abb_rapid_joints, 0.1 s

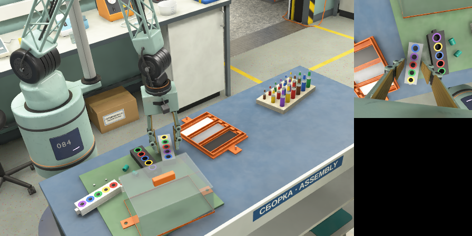R joints -32 34 135 0 11 56, 483 282 46, 0 0 -100, -41 -91 0, 64. Torso joints 146. Base. Camera 1498 -234 930, -72 41 -56, 54 83 -9
MoveAbsJ [-31.8,33.9,135.2,0.1,10.9,55.9], vmax, fine, tool0;
g_MoveTo 63.5;
Set_torso [145.7];
Set_base [0.0,0.0,0.0];

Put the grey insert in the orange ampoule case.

MoveAbsJ [-31.7,33.9,135.2,1.4,10.9,54.4], vmax, fine, tool0;
g_MoveTo 41.7;
